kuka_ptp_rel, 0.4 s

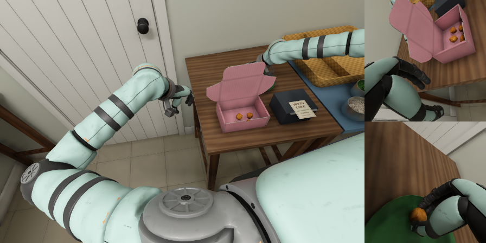R joints 70 53 -82 75 90 -34 8, 608 -211 22, 4 -6 -100, 77 63 0, 21, tips 13 23 105, 18 56 105, 4 57 105. L joints 51 62 -42 119 95 -73 15, 449 143 153, 8 4 -100, -42 91 0, 40, tips 12 -13 104, 18 -65 105, 4 -66 105. Torso joints 256. Base. Camera 50 226 614, 59 -11 -80, -30 -95 -9

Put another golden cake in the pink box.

R: PTP_REL {A1 1.43, A2 1.61, A3 0.34, A4 2.19, A5 0.62, A6 -1.85, A7 1.56}
R: GRIP(4.3)
R: SET_thumb({thumb_x 0.0, thumb_y 4.2, thumb_z -0.6})
R: SET_index({index_x 0.1, index_y -3.3, index_z -0.9})
R: SET_middle({middle_x 0.0, middle_y -3.5, middle_z 0.3})
